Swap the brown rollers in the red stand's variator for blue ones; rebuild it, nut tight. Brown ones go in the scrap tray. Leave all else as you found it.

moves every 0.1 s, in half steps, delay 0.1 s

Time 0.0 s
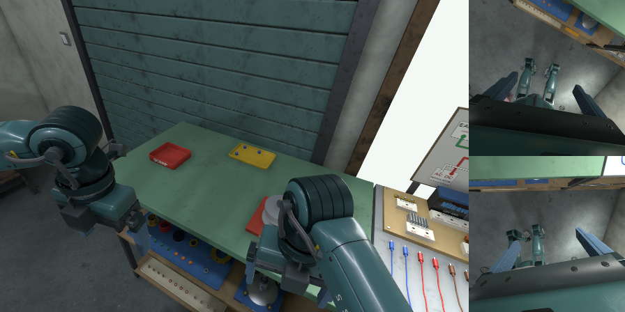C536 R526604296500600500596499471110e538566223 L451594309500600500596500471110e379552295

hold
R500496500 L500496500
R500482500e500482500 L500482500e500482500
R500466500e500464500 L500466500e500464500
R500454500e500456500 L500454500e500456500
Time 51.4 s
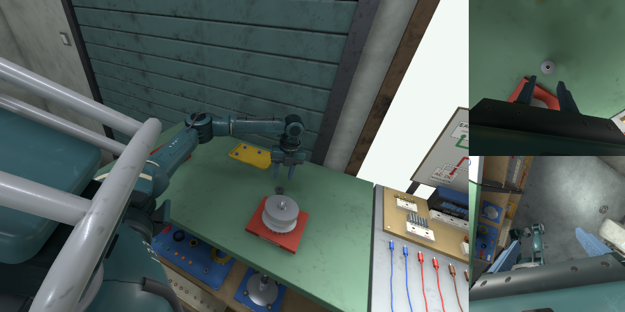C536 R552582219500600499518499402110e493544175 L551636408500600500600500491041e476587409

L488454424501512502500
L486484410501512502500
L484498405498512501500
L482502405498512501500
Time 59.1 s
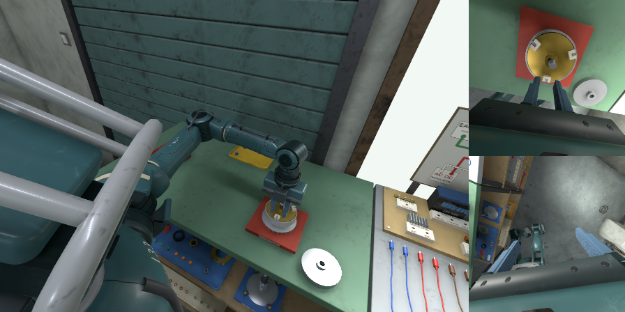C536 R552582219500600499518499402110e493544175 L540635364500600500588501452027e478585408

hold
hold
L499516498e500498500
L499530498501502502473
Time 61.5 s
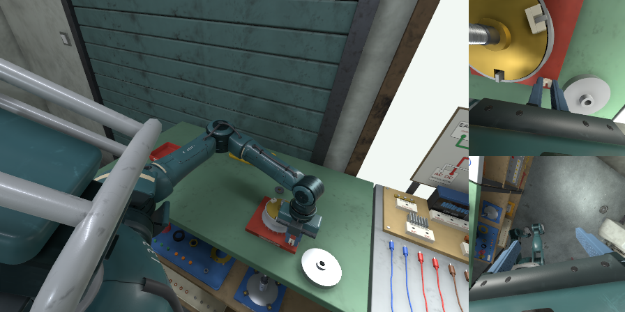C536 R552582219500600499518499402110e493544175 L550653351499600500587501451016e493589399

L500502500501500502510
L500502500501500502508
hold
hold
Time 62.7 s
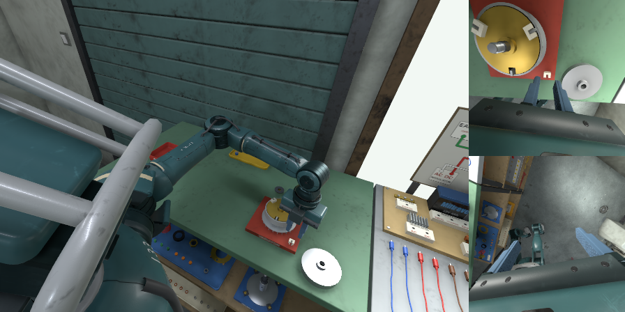C536 R552582219500600499518499402110e493544175 L551640351499600500576501435027e493585399

L503454518500536500500
L505456524500536500500e490482503
L505468532500536500500e487486506
L506482542500536500500
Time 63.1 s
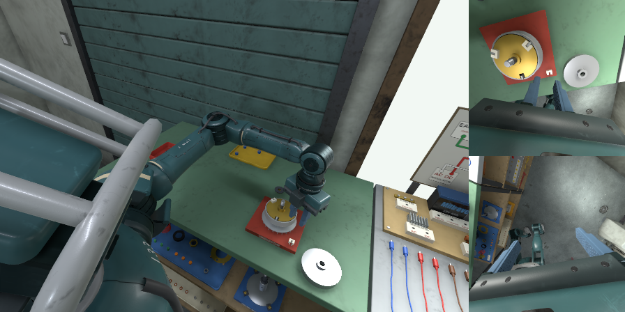C536 R552582219500600499518499402110e493544175 L551630355499600500555500416027e491581399

L508494548500534500500
L509500550502534499500
L508506548502536499500
L507514544500536500500
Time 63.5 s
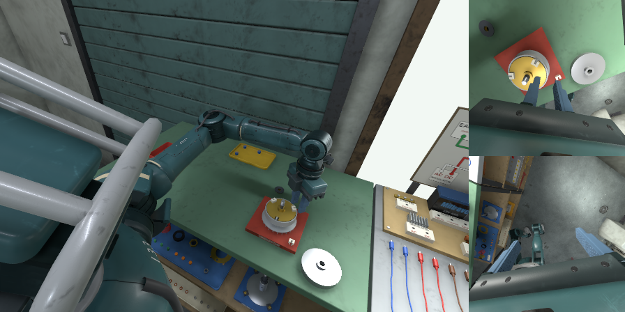C536 R552582219500600499518499402110e493544175 L553627365499600500531500405027e488582402

L506524534500534500500
L504532522500530500500
L501532510500522500500
L501524502
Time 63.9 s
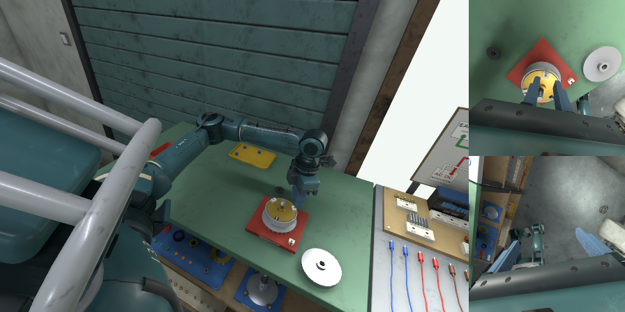C536 R552582219500600499518499402110e493544175 L554632372499600500506500400027e487585403

L500516500
hold
L500502500500500500500
hold
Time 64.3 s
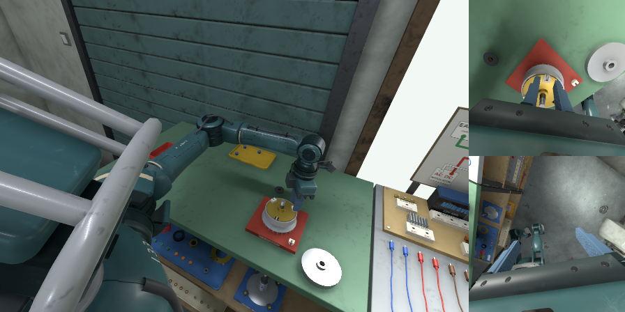C536 R552582219500600499518499402110e493544175 L555636373499600500502500400027e486586404

hold
L499516498
L499532498500502500473
L500524500
L501508502
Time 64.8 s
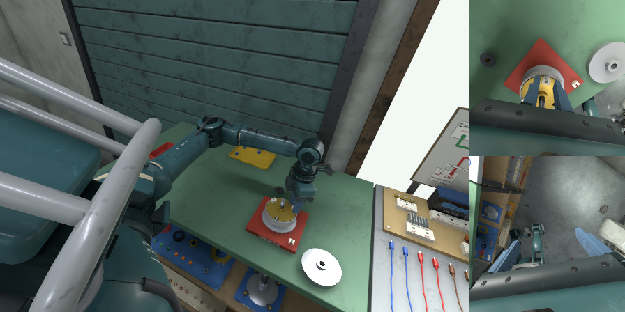C536 R552582219500600499518499402110e493544175 L554639372499600500501500400023e486588404

hold
hold
hold
L500486500e499486498
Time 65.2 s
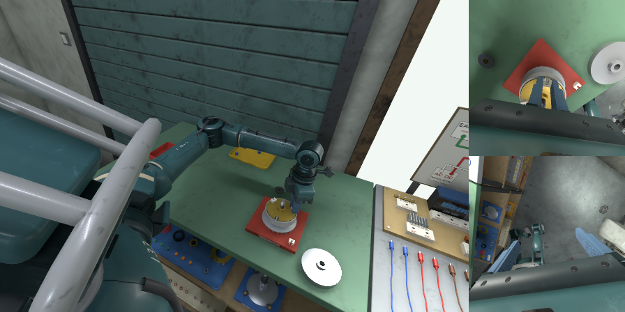C536 R552582219500600499518499402110e493544175 L554640373499600500500500400016e486588404

L502474501
L514472506
L529480514
L542500523
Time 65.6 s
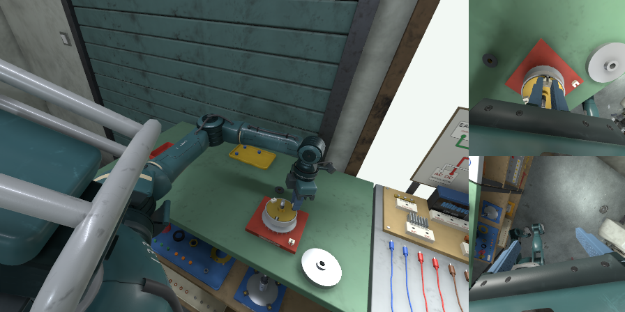C536 R552582219500600499518499402110e493544175 L556636373499600500501500400016e487586403

L550522527
L540546521
L522562512
L508562506
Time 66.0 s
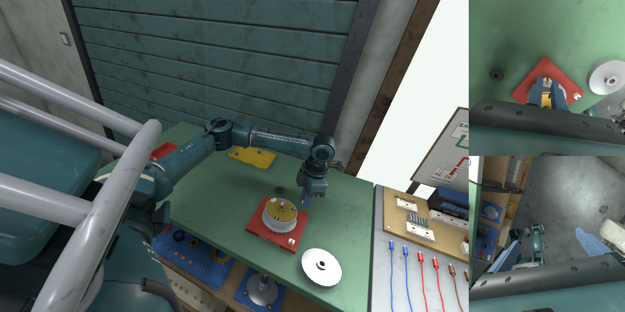C536 R552582219500600499518499402110e493544175 L565640378498600499500499400016e493588399

L502552501
L500538500
L498524501
L498510501
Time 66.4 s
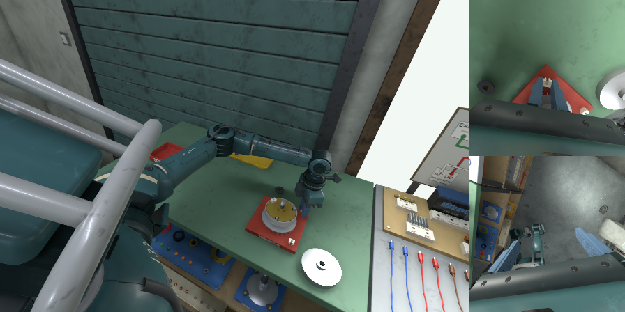C536 R552582219500600499518499402110e493544175 L566652378499600500500500400016e494593399

hold
hold
L500504500500500500510
L500504500500500500508
hold
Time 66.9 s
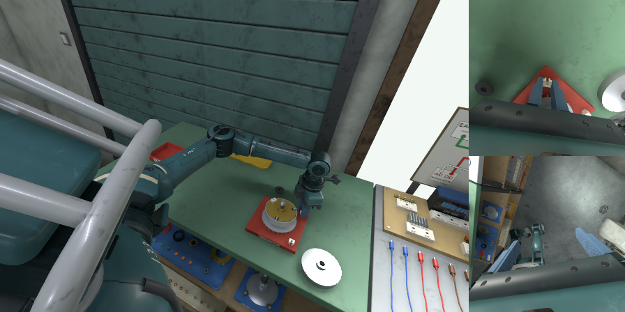C536 R552582219500600499518499402110e493544175 L566653379499600500500500400018e494593399

hold
L499496498
L500480500e500486500
L500462500500502500503e501474498
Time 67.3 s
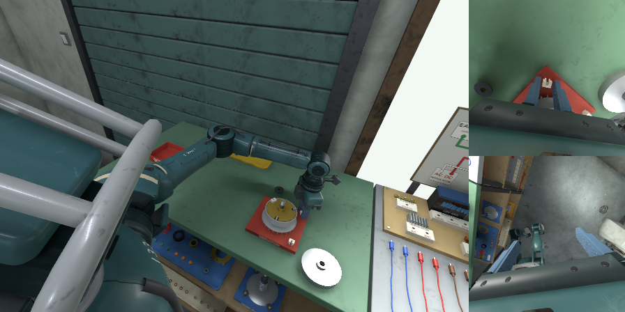C536 R552582219500600499518499402110e493544175 L566653378499600500500500400024e494593399

L500452500500512500500e499476498
L498452499500524500500
L496448501500532500500
L490446501500536500500
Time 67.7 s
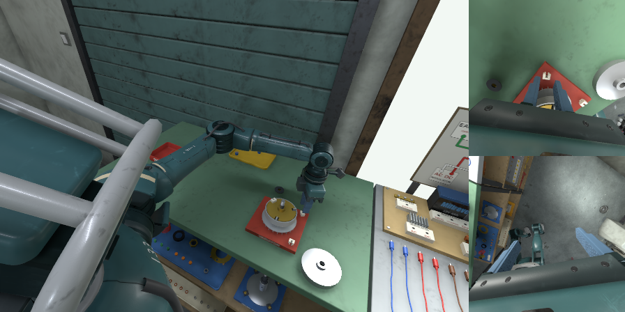C536 R552582219500600499518499402110e493544175 L566644378499600500491500400027e493589399

L486446502500536500500
L482448501500536500500
L471456502500536500500
L463466503500536500500
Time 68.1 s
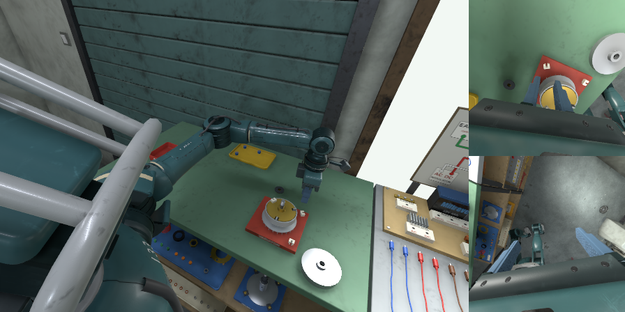C536 R552582219500600499518499402110e493544175 L563632379499600500465500406027e491585400

L453482504501536502500
L447494504501536502500
L445500504500536500500e453498525
L445502504500536500500
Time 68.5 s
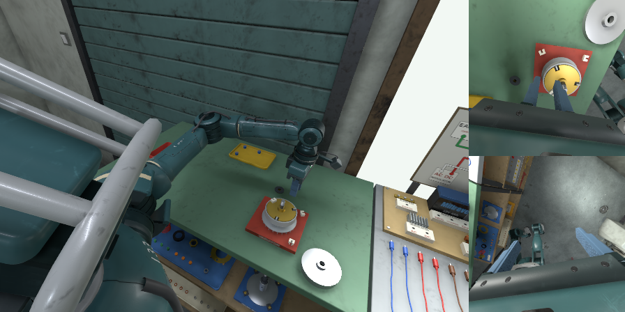C536 R552582219500600499518499402110e493544175 L553627380499600500440500420027e484585405

L447508505500536500500
L453516504498534501500
L468528503499530502500
L482534501501526502500
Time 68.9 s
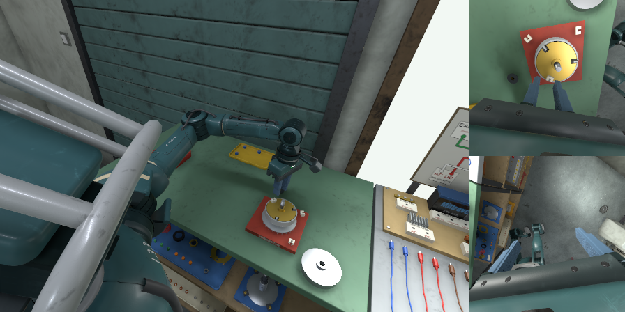C536 R552582219500600499518499402110e493544175 L542629381500600500421500439027e473586410

L494530500500516500500
L498522501
L500512500
L500504500
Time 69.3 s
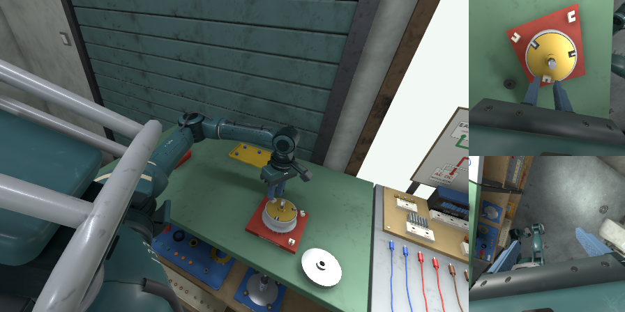C536 R552582219500600499518499402110e493544175 L539635381499600500414499450027e471589411

hold
hold
L500516500
L499530502501500502473
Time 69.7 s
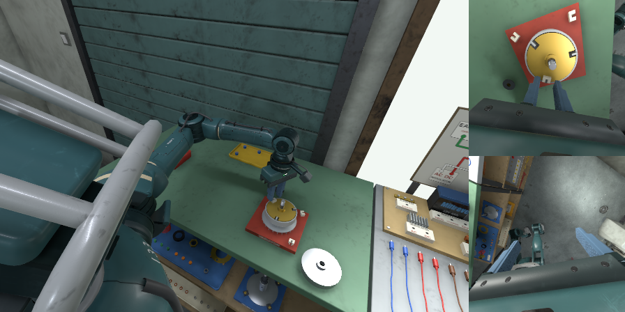C536 R552582219500600499518499402110e493544175 L539636381499600500414499449027e471589411

L499524502
hold
hold
hold
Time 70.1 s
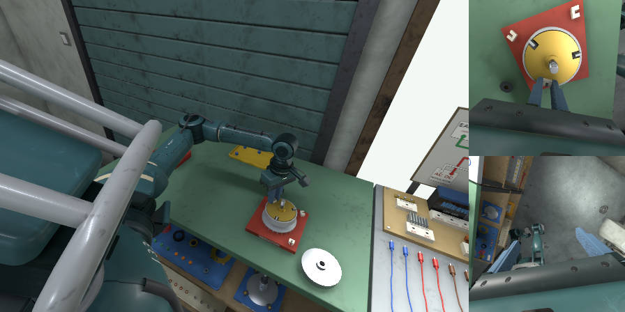C536 R552582219500600499518499402110e493544175 L539640381498600500414499449016e471590411

L500502500
hold
hold
hold
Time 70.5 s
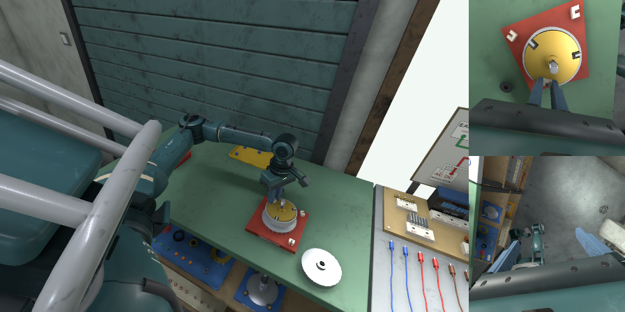C536 R552582219500600499518499402110e493544175 L539640381498600500414499449016e471590411

L500486500
L501474502
L498474515
L497482532
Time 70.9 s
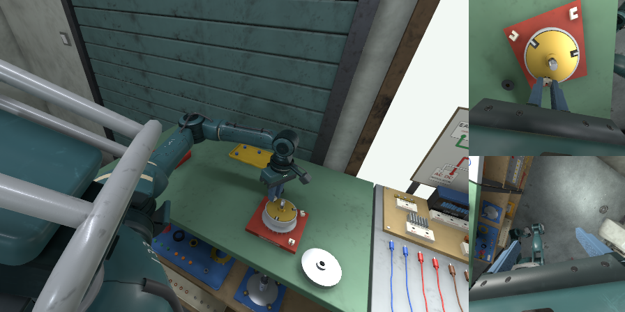C536 R552582219500600499518499402110e493544175 L539637382498600500414499449016e471589411

L496500549
L496520556
L497544545
L497562526e485508505
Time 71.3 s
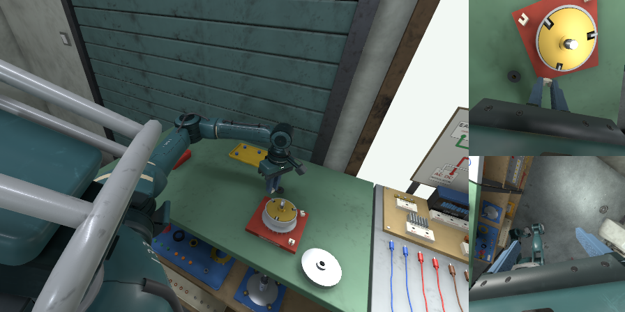C536 R552582219500600499518499402110e493544175 L539638392498600500414498449016e467590412

L499562511e490508503
L499550504
L500538500
L500524500
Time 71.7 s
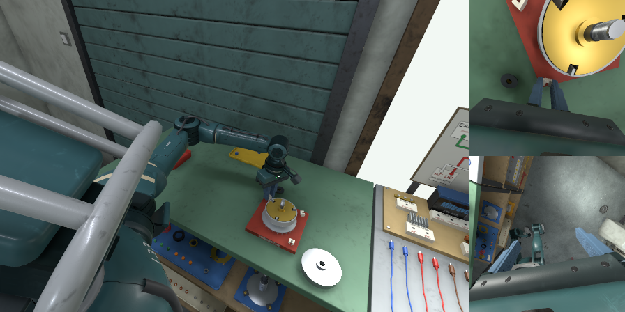C536 R552582219500600499518499402110e493545175 L538651395498600500414498449016e466593413

L500510500
hold
hold
L500504500500500500510
L500504500500500500508
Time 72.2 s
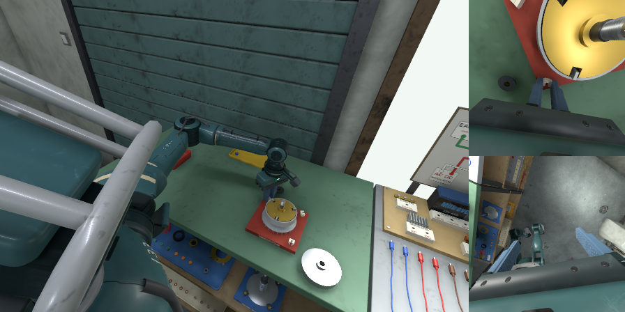C536 R552582219500600499518499402110e493545175 L538653394499600500414499449016e466594413

hold
hold
L499496498
L500482500
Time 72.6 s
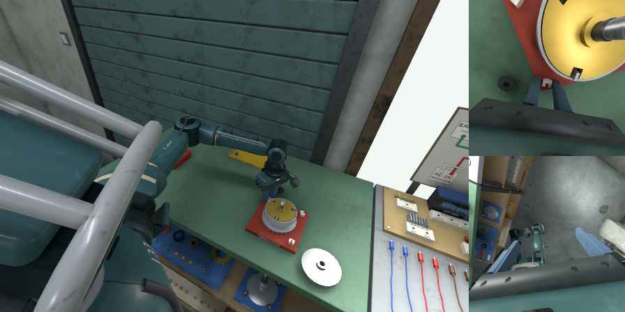C536 R552582219500600499518499402110e493545175 L538653395499600500414499449024e466594413

L500468500500496500514
L500462500500486500500
L501460498500476500500
L503456495500468500500
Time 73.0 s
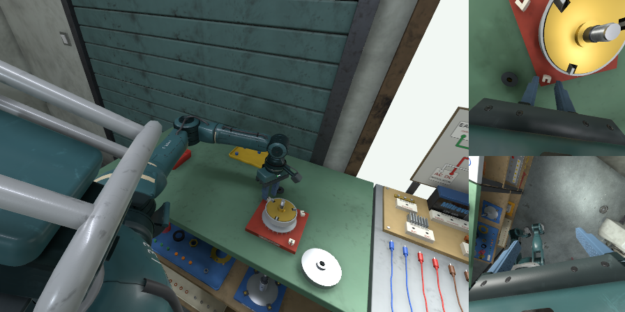C536 R552582219500600499518499402110e493545175 L538647394499600500416499445036e466593413

L502454491500466500500
L503454489500466500500
L504456486500466500500
L506456484500464500500
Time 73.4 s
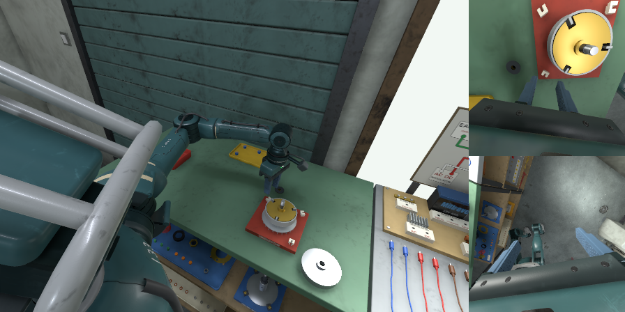C536 R552582219500600499518499402110e493545175 L539638393499600500432499426038e467590413

L506458479500464500500
L508462472500466500500
L509468468501466502500e520480492
L511478461501466502500e526478488
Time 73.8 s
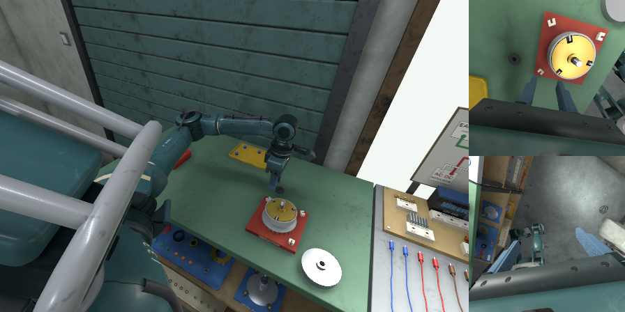C536 R552582219500600499518499402110e493545175 L540628388499600500454500411038e470587411

L513488459500464500500
L514496456500464500500
L514502456500466500500
L511516461500466500500
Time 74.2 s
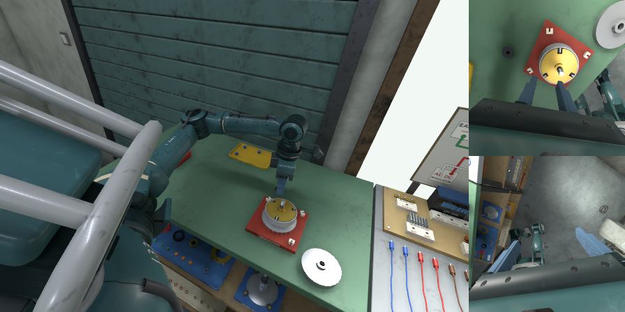C536 R552582219500600499518499402110e493545175 L543625379499600501480500402038e475584409

L510528470499468498500
L506542484499482498500
L501548496498494501500
L498532501
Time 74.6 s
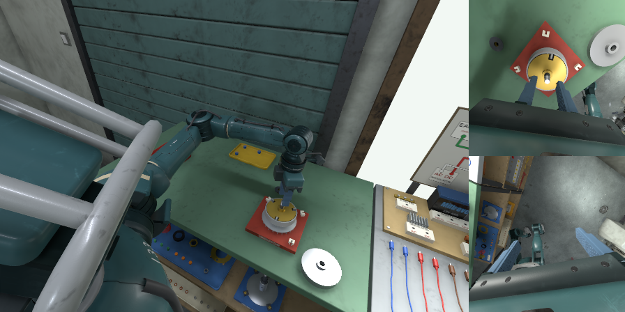C536 R552582219500600499518499402110e493544175 L544631373499600501501501400038e479585407

hold
hold
hold
L502512499
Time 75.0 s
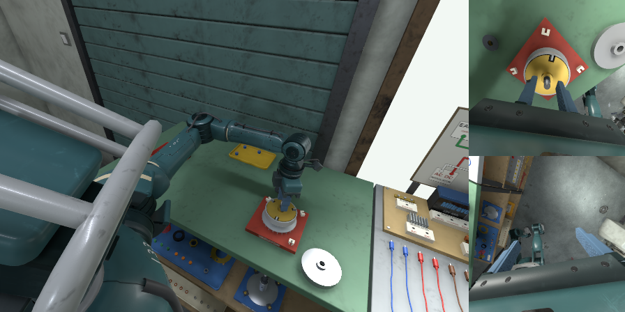C536 R552582219500600499518499402110e493544175 L544635373499600500501500400038e478587408

L502522499501500498500
L502526499
L500520500500500500500
L500512500
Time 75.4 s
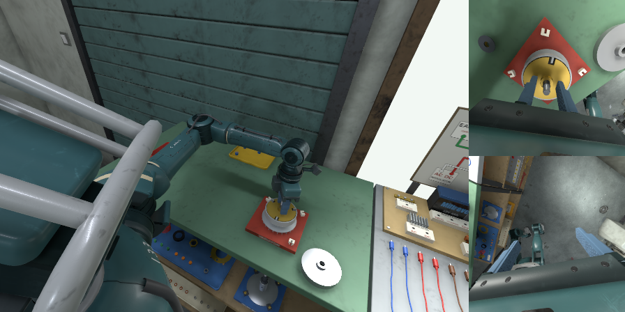C536 R552582219500600499518499402110e493544175 L545639372500600500501500400038e478588408

hold
hold
L500500500500500500462
hold
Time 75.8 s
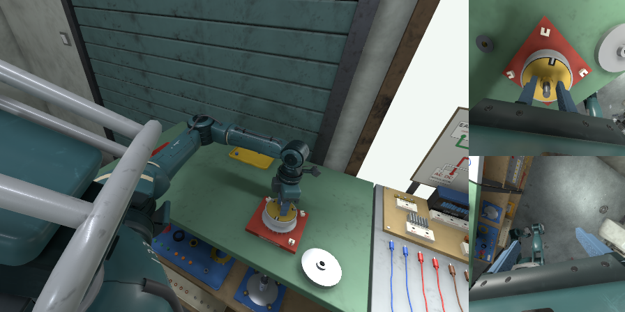C536 R552582219500600499518499402110e493544175 L545640372499600500501500400038e478589408

hold
hold
hold
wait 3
L500478500
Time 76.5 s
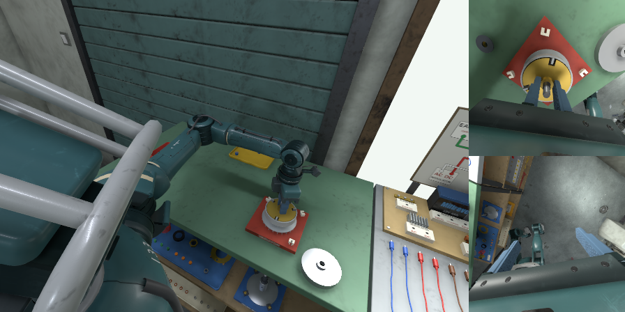C536 R552582219500600499518499402110e493544175 L545640373499600500501500400024e478589408

L500454500e498478499
L500442500
L497446503
L487456527
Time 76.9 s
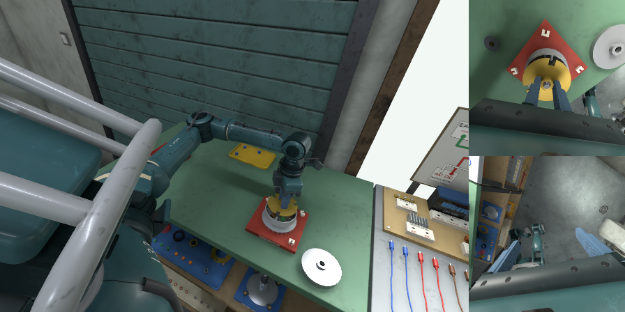C536 R552582219500600499518499402110e493544175 L545632373499600500501500400024e478585408

L475466556
L465480579
L459494594
L456500597
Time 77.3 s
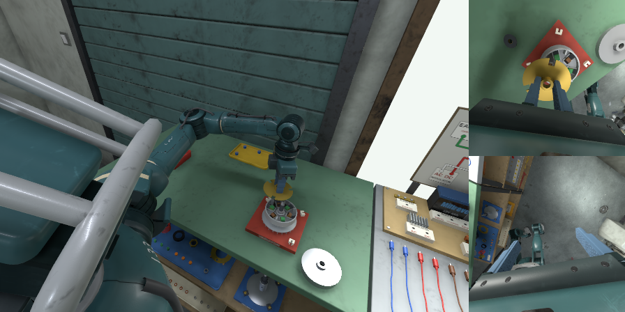C536 R552582219500600499518499402110e493544175 L540625383499600500501500400024e471585411

L456502597
L459516592
L463536584
L471564563
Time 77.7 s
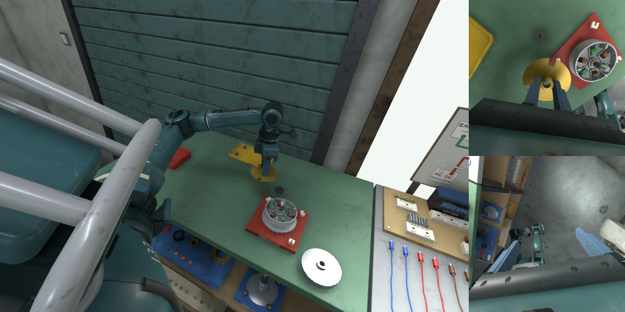C536 R552582219500600499518499402110e493544175 L531626404500600500501500400024e459589414

L481586541
L490598524e479512500
L496594514
L497574505
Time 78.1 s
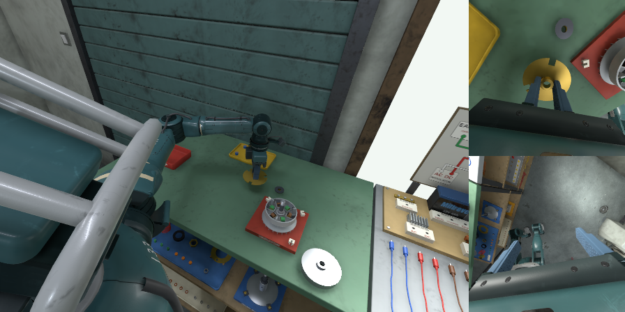C536 R552582219500600499518499402110e493544175 L527644415499600500501500400024e452593416

L498554501
L500532500
L500518500
L500508500
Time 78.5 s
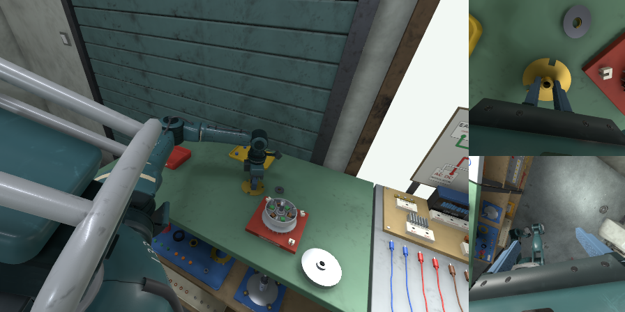C536 R552582219500600499518499402110e493544175 L526657415499600500501500400024e451595416

hold
hold
L500504500500500500510
L500504500500500500509
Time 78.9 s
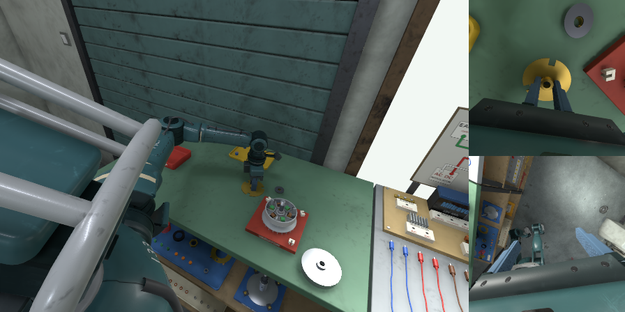C536 R552582219500600499518499402110e493544175 L526658416499600500501500400024e451595416

hold
hold
L500496500
L500484500
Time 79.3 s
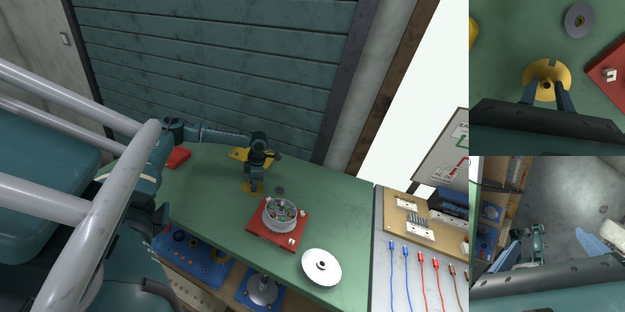C536 R552582219500600499518499402110e493544175 L526658416499600500501500400033e451596416

L501466498500502500484
L501442496500510500500
L502422493500518500500
L507408488500524500500
